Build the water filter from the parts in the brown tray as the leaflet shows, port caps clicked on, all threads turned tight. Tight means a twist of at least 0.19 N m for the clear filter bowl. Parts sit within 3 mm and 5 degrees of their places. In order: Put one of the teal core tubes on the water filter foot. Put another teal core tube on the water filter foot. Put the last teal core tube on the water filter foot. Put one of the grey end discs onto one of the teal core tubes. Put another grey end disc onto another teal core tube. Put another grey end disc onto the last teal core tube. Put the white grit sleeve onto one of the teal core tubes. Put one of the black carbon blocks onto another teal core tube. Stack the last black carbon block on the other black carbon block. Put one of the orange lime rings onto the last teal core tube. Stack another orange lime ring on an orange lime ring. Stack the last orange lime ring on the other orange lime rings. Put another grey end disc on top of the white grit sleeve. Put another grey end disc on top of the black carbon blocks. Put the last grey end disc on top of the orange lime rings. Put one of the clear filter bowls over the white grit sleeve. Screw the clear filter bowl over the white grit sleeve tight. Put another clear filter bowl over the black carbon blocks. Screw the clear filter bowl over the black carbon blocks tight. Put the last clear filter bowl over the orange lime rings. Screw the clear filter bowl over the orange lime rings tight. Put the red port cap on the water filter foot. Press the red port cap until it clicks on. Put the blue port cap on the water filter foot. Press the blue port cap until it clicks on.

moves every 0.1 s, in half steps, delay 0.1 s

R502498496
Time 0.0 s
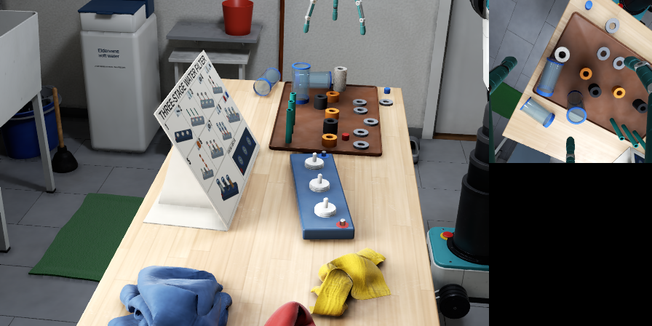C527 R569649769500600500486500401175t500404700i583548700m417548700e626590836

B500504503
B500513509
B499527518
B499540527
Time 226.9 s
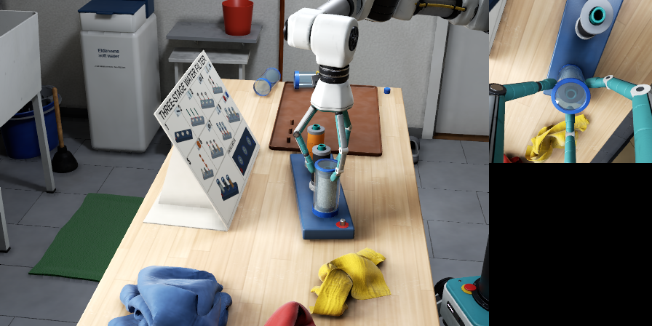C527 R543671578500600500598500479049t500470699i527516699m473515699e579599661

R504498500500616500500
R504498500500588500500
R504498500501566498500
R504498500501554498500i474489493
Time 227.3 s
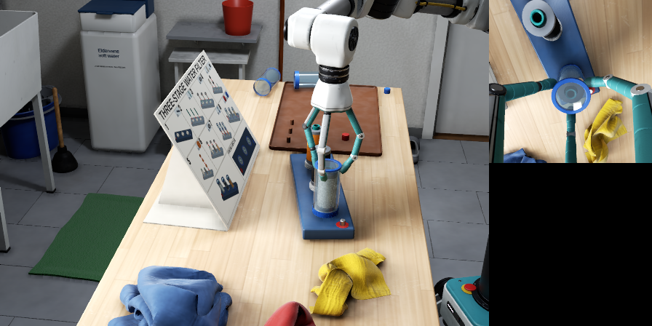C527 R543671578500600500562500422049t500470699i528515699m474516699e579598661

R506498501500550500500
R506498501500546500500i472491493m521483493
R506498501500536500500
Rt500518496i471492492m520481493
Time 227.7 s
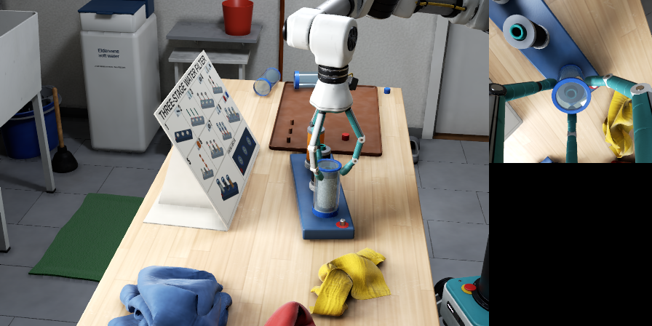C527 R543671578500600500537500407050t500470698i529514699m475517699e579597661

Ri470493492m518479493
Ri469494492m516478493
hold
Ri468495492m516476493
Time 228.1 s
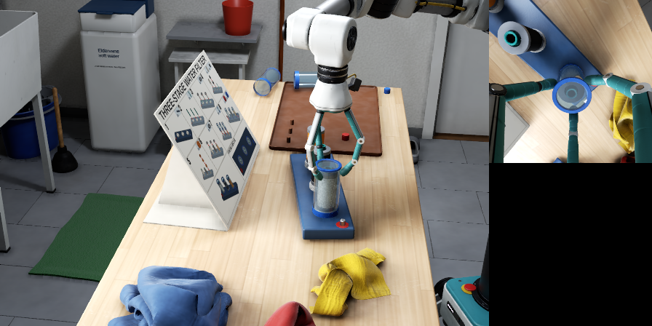C527 R543671579500600500527500404050t500470699i531514699m477519699e579597661

Rt500513497i478493494m512482495
R507496499t500505499i492499499m504494499
Rt500499500i500501500m500501500
R507494499t500499500i501501500m499500500
R505492498t500499500i502502500m499500500
R505482498t500498500m499500500
R504466500t500495500i504503500m494502500
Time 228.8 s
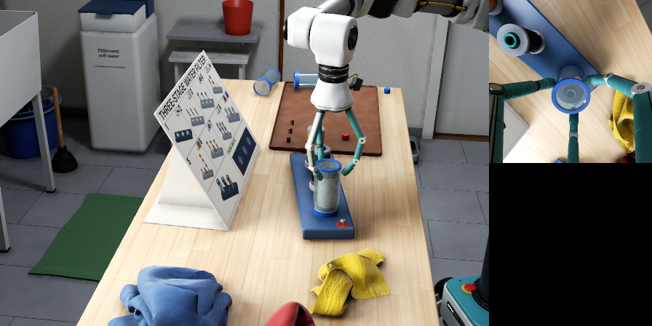C527 R543671579501600500525500403055t500467699i532514699m474521699e579597661

R504444506t500488500i507506500m487503500
R504428520t500491501i505506500m489501500
R507430556m494500500
R513444596500498500500m499499500
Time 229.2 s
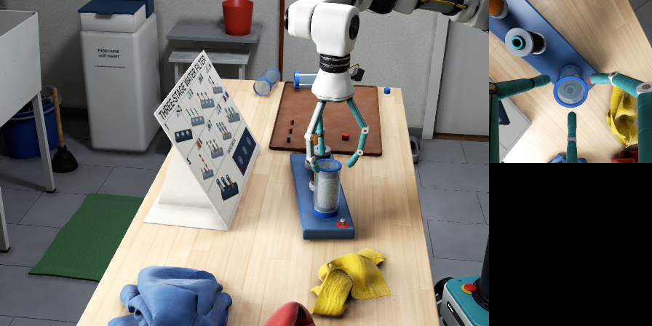C527 R544666579501600500525500403071t500458699i537519699m465523699e580594661

R517470629500496500500
R518488647
R520502652500494500500
R521508655501494498500e490490659
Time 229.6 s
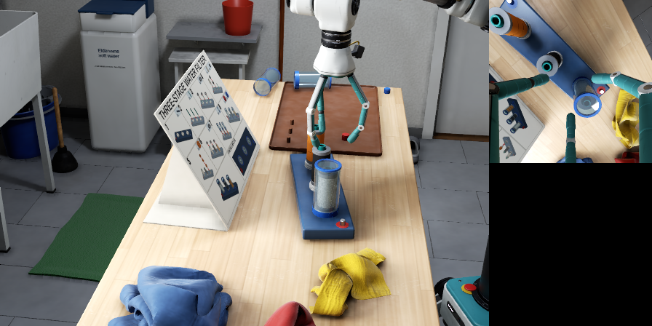C527 R546658596500600499526499404075t500456700i538521699m462523699e577588680

R521510653501494498500
R521512653503494499500
R522510651503494499500
R522510651501492498500
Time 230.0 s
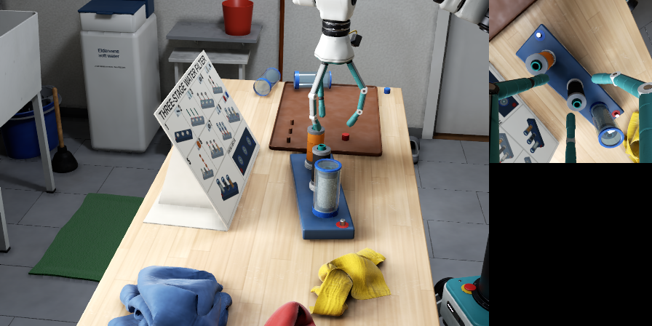C527 R549660620500600499529499404075t500456700i538521699m462523699e577586705

R522510651501492498500
R520510652501492498500
R520510652503494499500
R520512652503494499500e557522639
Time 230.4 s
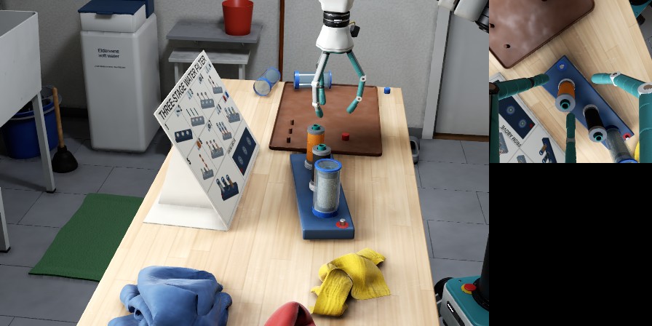C527 R552662643500600499533499406075t500456700i538521699m462523699e581588728

R521512653503492499500e565526636
R521512653e573530633
R522510651500492500500e582532628
R520510651500494500500
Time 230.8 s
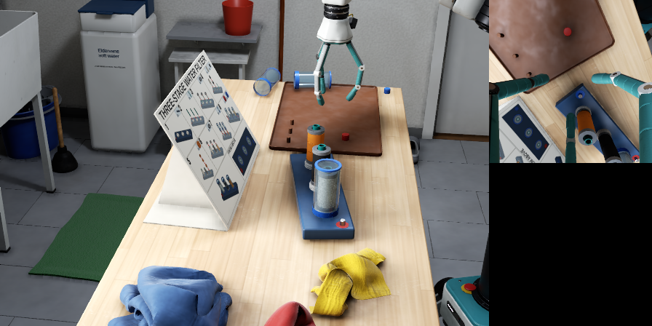C527 R555664667500600499537499407075t500456700i538521699m462523699e591591749

R520510651501492498500
R520510652503492499500
R520512652
R520512652502494501500
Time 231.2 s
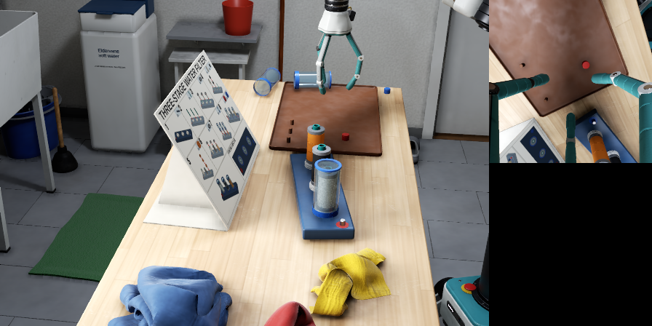C527 R558665688500600499540499408075t500456700i538521699m462523699e605597767

R522510651502494501500
R521510653502492501500
R522510651503492499500
R520510652501492498500
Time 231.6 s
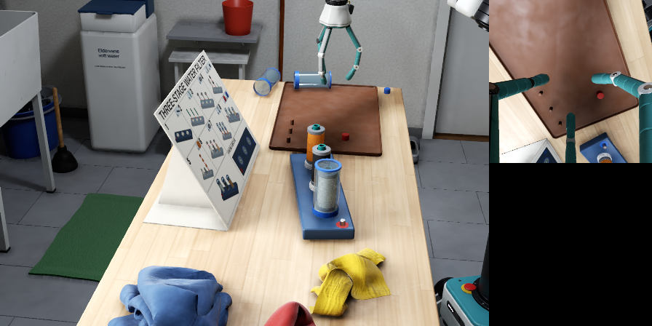C527 R561667711500600499543499410075t500456700i538521699m462523699e622605780

R520510652501494498500
R520510652500494500500
R521512653502494501500
R521510653502494501500
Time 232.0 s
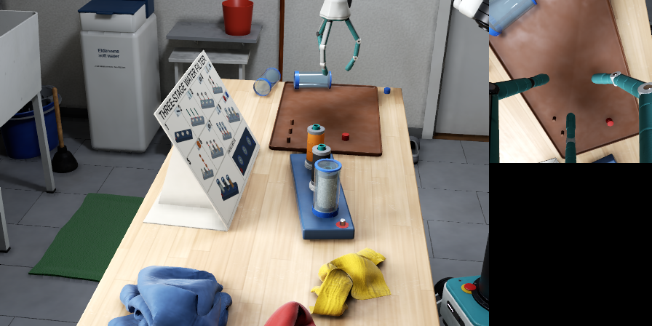C527 R565669735501600499546499411075t500456700i538521699m462523699e637613787

R521510653503494499500e577540518
R520512651503494499500e567538511
R519518645e559536510
R519526635502496501500e554534507
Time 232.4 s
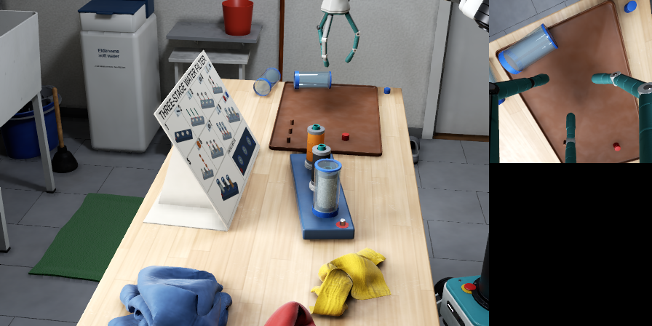C527 R568672762501600499550499413075t500456700i538521699m462523699e650620791

R516540609
R512550578
R508550545
R506540520
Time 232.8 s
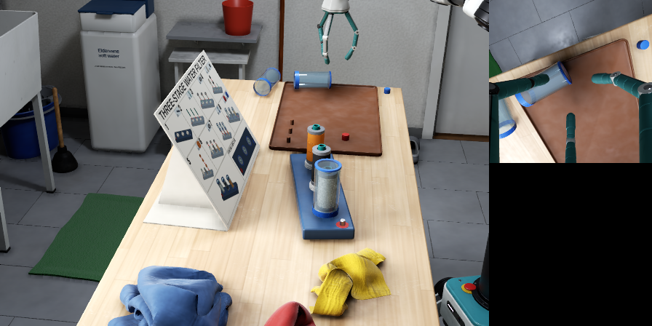C527 R571677780501600499551499414075t500456700i538521699m462523699e657624791

R504526506
hold
hold
hold
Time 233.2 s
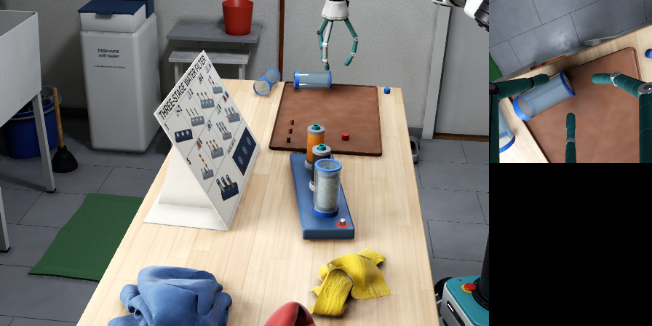C527 R572683783501600499551499414075t500456700i538521699m462523699e659625791

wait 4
R502494496
hold
hold
R502506496
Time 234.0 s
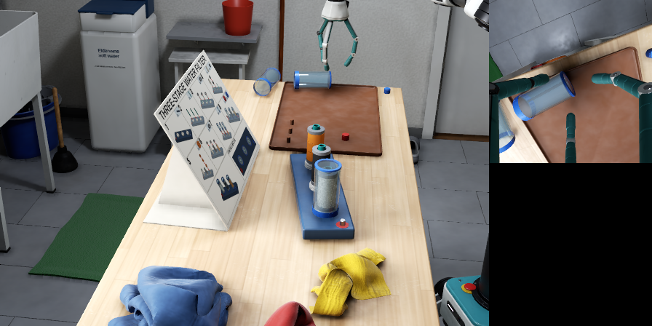C527 R571683783500600500551499414075t500456700i538521699m462523699e659625791

R503518495
R503534495502502501500
R503546495
R502550496
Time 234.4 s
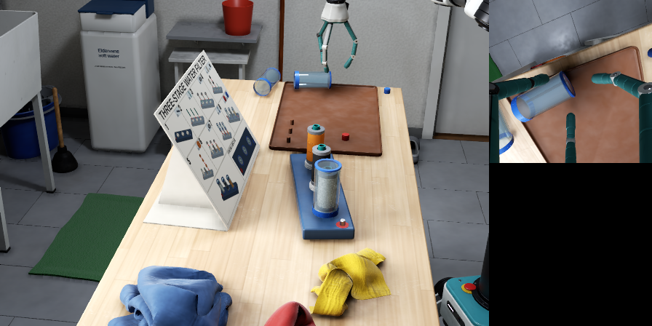C527 R571685783500600500551500414075t500456700i538521699m462523699e659625791

R503550497500500500500
R503540499
R503530499e503508499
hold
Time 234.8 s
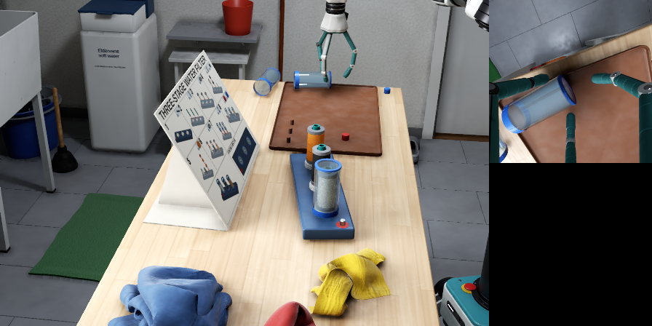C527 R571693782500600500551500414075t500456700i538521699m462523699e660625792

hold
hold
hold
hold
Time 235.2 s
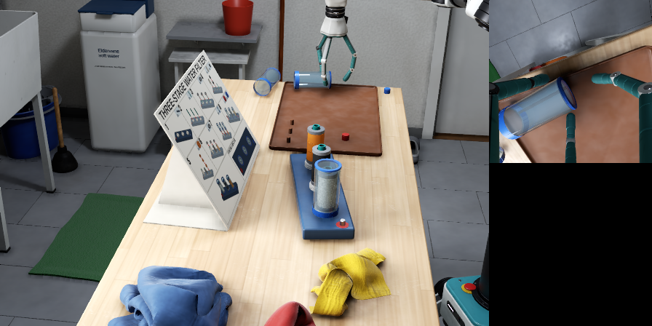C527 R571695783500600500551500414075t500456700i538521699m462523699e660626791

Rt500503500i497499500m502498500
Rt500505500i496498500m504497500
Rt500505500i496498500m504497500
Rt500505500i496498500m504498500
Rt500505500i496498500m504498500
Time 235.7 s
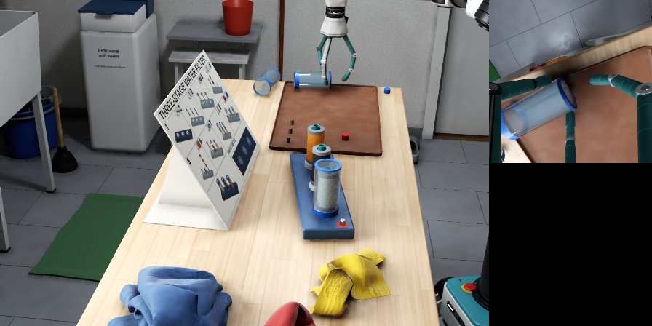C527 R571695783500600500551500414066t500461700i534520699m466520699e660626791

Rt500501500i499500500m501500500
Rt500503499i497498499m504497499
hold
Rt500504499i497498499m504496499
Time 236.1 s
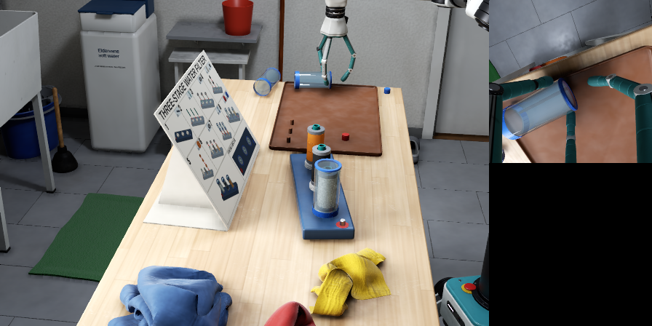C527 R571695783500600500551500414061t500463699i531518699m467520699e660626791

R505488498i498499500
R507476499499500502500
R510462498499500513500
R512450499500500524500
R509446500500500529500
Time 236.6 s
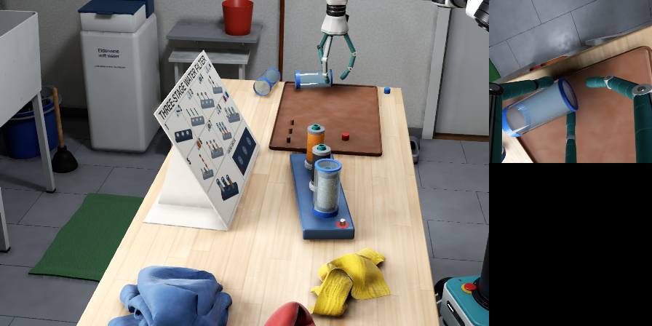C527 R572694783500600500551500414059t500464699i529516699m468520699e661627791

R504444500499500530500
R496448498498500528500
R490454498499500522500
R481460498500500504500
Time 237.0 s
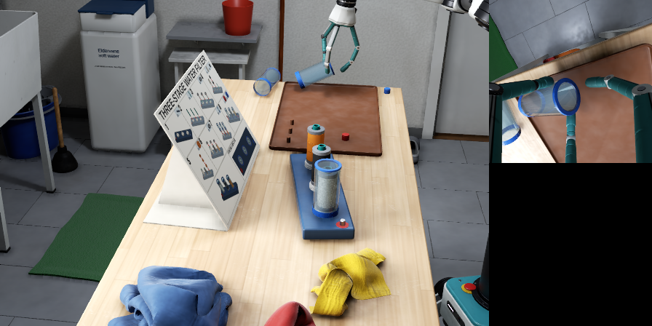C527 R571686783486599500550507414059t500464699i528516699m468520699e670631791

R470464497500500485500
R460468497502500468500
R454472494501500459500
R452476495502500457500
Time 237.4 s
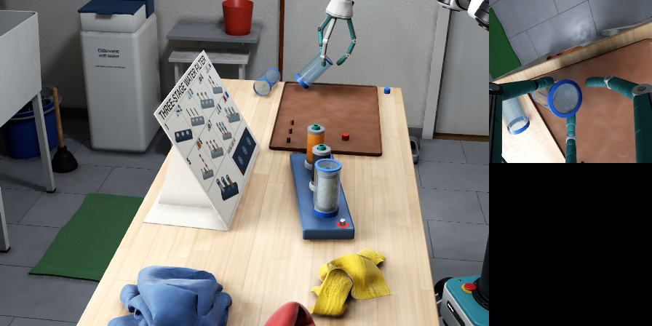C527 R567680783486599499550506414059t500464699i528516699m468520699e664627792

R452478495503500455500
R450482494503500455500
R450486494503500460500
R452490493
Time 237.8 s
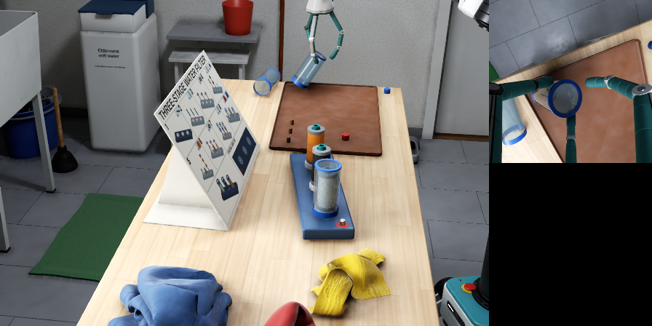C527 R561677783510599500550495414059t500464699i528516699m468520699e643616789

R460494497502500490500
R467498496500500509500
R472504498500500524500
R475508497499500535500m503495500
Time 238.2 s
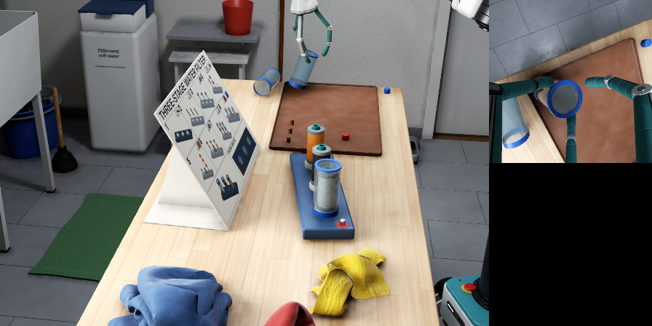C527 R555676783521598500549490414058t500464699i528516699m468520699e630611784

R478510499500500538500
R486508498500500529500
R492504498499500517500
hold
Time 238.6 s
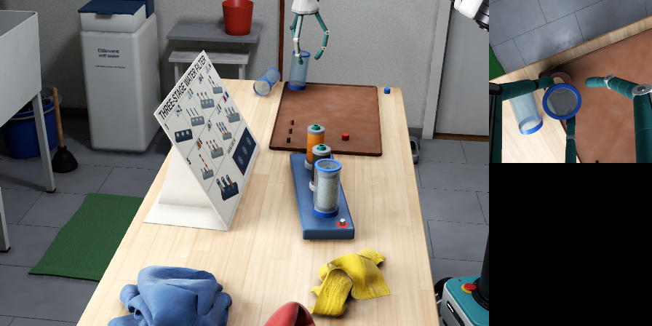C527 R550678782503600501551499414059t500464699i528516699m467519699e636614787

hold
hold
hold
Rt500501500m502498500
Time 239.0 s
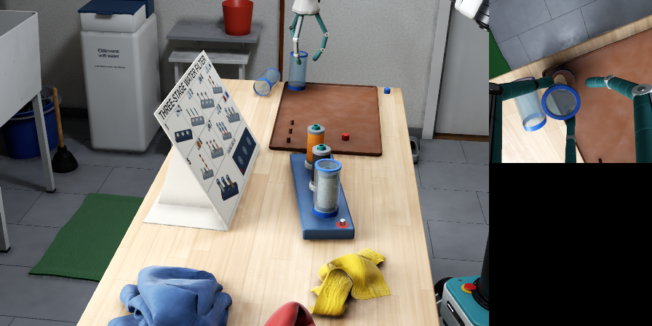C527 R549678783500600500551500414059t500464699i528516699m467519700e638615787

Rt500500499m500500501
Rt500499500i501501500m499500500
Rt500498500i502501500m499501500
Rt500498500i503502500m498501499
Rt500497500i503502500m498501500
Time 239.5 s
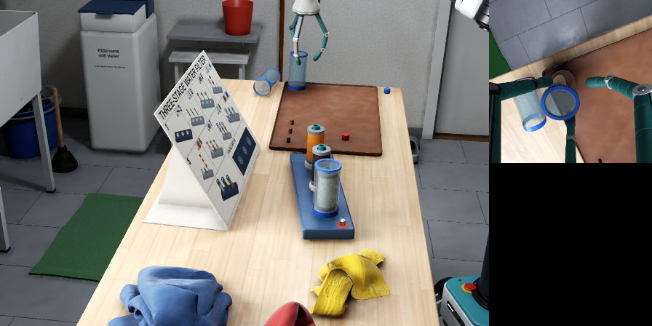C527 R549678783500600500551500414061t500462699i529517699m466520700e638615787

Rt500495501i507504501m496502500
Ri507504501
Rt500497500
hold
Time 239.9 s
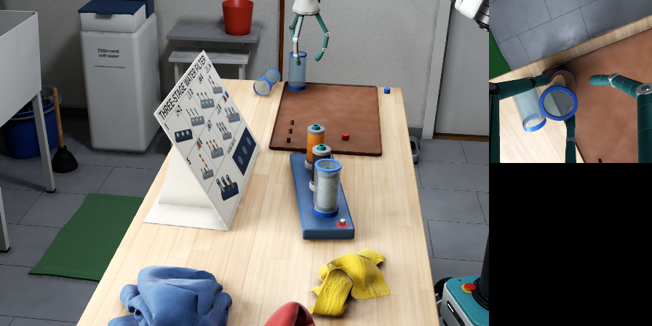C527 R549678783500600500551500414073t500457700i536521699m462522700e638615788

R497496497
R486496496
R476498495
R469498495
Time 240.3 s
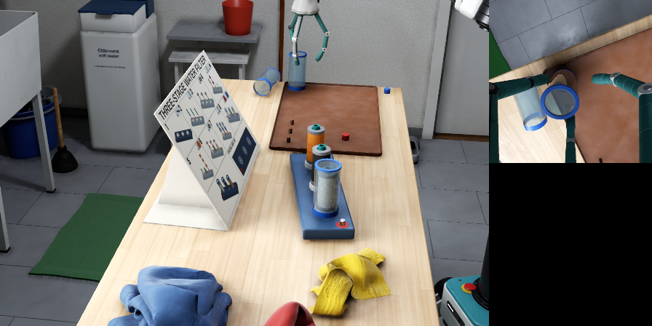C527 R548678782500600500551500414075t500456699i538522699m462522700e637614787

R473498496
hold
hold
hold
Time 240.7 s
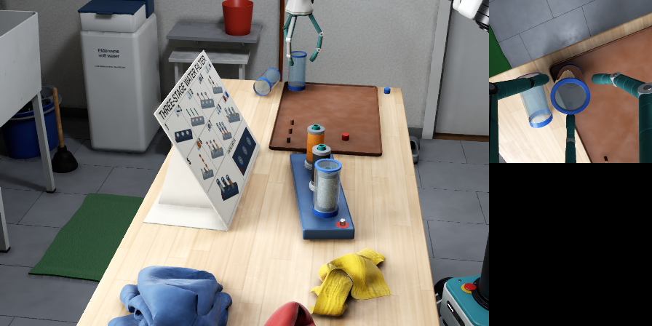C527 R544678782500600500551500414075t500456699i538522699m462522700e633613786

hold
Rt500503500i498499500m502498500
Rt500505500i496497500m504497500
Rt500505500m504497500
Rt500505500i496497500m505498500
Rt500505500i495498500m505498500
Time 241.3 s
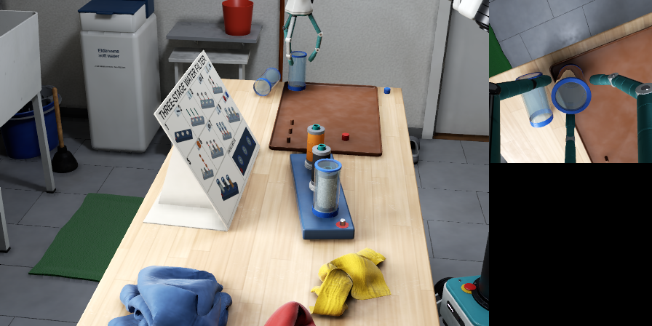C527 R543678782500600500551500414067t500461699i535520700m465520700e633613786

Rt500505500i495498500m505497500
Rt500505500i495498500m505497500
Rt500505500i496497500m505497500
Rt500500501i500499500m505497500
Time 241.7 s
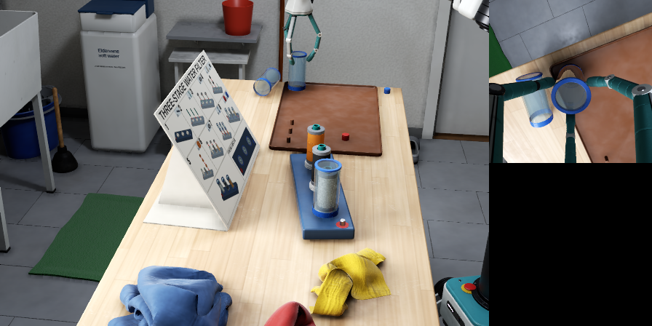C527 R543678782500600500551500414055t500467699i530517700m471517700e633613786

Rt500502500i497498499m503498499
Rt500508498i490494497m509494497
Rt500514496i483491495m515491495
R502494496t500515496i481489495m517490495
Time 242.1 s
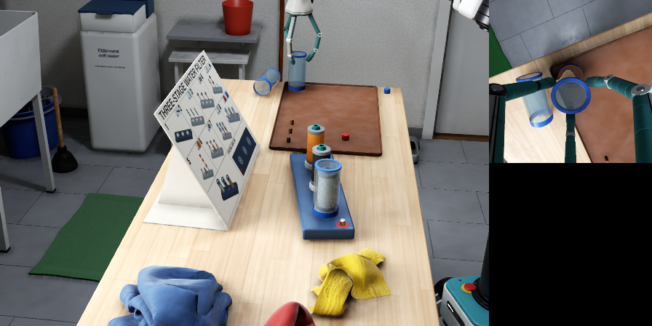C527 R543678782500600500551500414052t500468700i529517699m473516700e633613786

R502480496m517490495
R503464495m517489495
R503442484500494500500
R504424467500488500500
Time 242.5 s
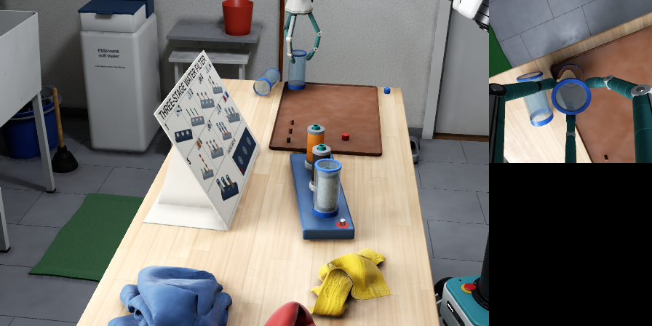C527 R543677782500600500551500414050t500469699i528517699m473516699e633613786

R504418438500472500500
R505422414500456500500
R506436392500436500500
R506448382500418500500
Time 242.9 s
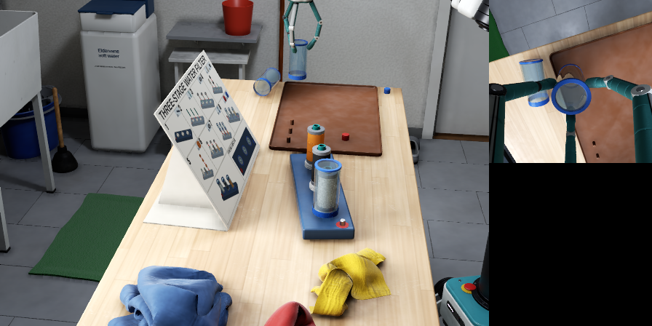C527 R543667777500600500557500418050t500469699i528517699m473516699e631610785

R506460373500402500500
R507468371500392500500
R506472368500386500500
R506474368498382499500
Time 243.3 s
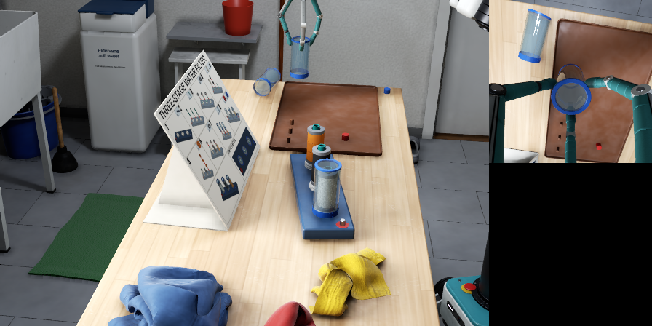C527 R543659757500600500590500456050t500469699i528517699m473516699e626608782

R506474368498382499500
R506476368498382499500e459454465
R506476368500382500500
R508474369500382500500
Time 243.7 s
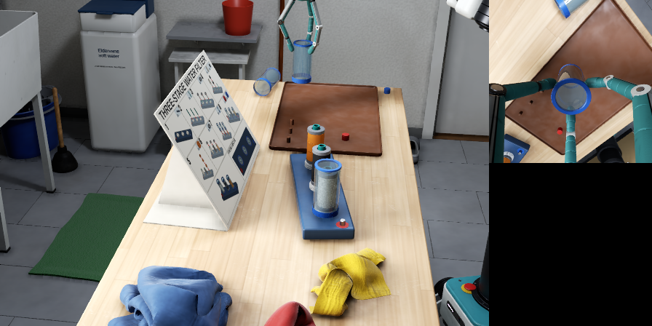C527 R543656737500600500599500517050t500469699i528517699m473516699e619605778

R508474369500382500500
R508476369498382499500
R506476368498382499500
R506474368498382499500e443476443
